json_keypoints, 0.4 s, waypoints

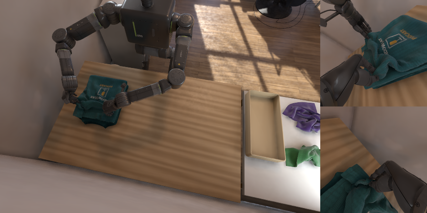R 531 -362 113, -6 19 -98, 28 -94 -20, 0, tips 15 40 125, 23 53 127, 2 49 126, -12 47 121, -28 49 109. L 523 -117 103, 0 -5 -100, -17 98 -5, 0, tips 16 -36 126, 21 -51 126, 9 -51 127, -13 -47 122, -28 -49 109. Base. Camera 840 287 1070, -39 -11 -92, -24 97 -1
{"right": {"points": [538.8, -385.0, 230.5, 528.7, -352.7, 115.0, 534.3, -371.4, 111.0], "thumb": [15.5, 39.8, 124.6], "index": [22.6, 53.0, 126.5], "middle": [1.6, 49.4, 125.8], "ring": [-12.3, 47.1, 121.1], "little": [-28.0, 48.6, 109.3]}, "left": {"points": [522.0, -111.6, 222.6, 520.8, -107.5, 102.3, 524.2, -127.2, 103.3], "thumb": [15.8, -36.1, 125.6], "index": [21.1, -50.8, 125.8], "middle": [8.6, -51.0, 126.5], "ring": [-12.9, -46.9, 122.1], "little": [-27.9, -49.0, 109.2]}, "base": [0.0, 0.0, 0.000]}

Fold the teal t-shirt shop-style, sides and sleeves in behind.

{"right": {"points": [549.4, -382.2, 225.3, 540.6, -351.2, 109.2, 545.7, -370.2, 105.5], "thumb": [20.2, 77.1, 103.9], "index": [18.8, 28.1, 114.9], "middle": [4.7, 38.8, 119.8], "ring": [-12.4, 47.2, 121.2], "little": [-27.9, 49.4, 109.3]}, "left": {"points": [537.2, -109.8, 223.7, 536.8, -105.8, 103.3, 539.5, -125.6, 104.3], "thumb": [20.2, -77.4, 104.2], "index": [18.6, -26.9, 113.8], "middle": [4.7, -38.2, 119.9], "ring": [-12.9, -47.2, 122.0], "little": [-27.6, -49.8, 109.2]}, "base": [-0.2, -0.1, 0.000]}
